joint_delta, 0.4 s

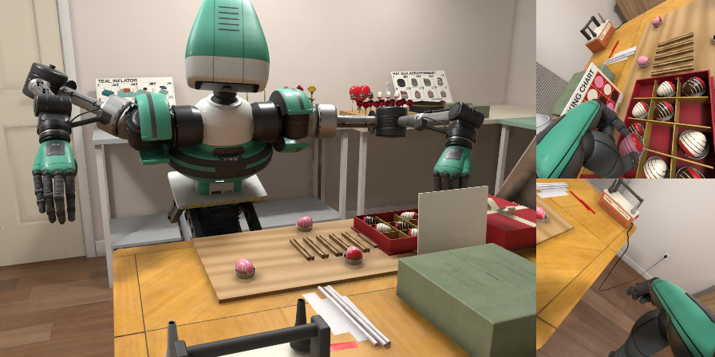R joints 68 128 -44 130 106 -47 15, 428 -415 134, 0 0 -100, 100 0 0, 96, tips 15 -12 123, 21 106 124, 4 106 125, -13 107 122, -28 104 102. L joints 98 76 -68 84 113 -74 -45, 577 392 89, -1 -1 -100, -62 79 0, 14, tips 15 -26 124, 15 -66 125, 7 -44 64, -10 -42 57, -22 -41 52. Torso joints 101. Base. Camera 1442 -349 435, -91 33 -25, 34 94 -1

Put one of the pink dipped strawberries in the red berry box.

R501500501500502499499500 L532471453430484531501486t501493498i501507498m500500500r500500500l500500500 B500500500
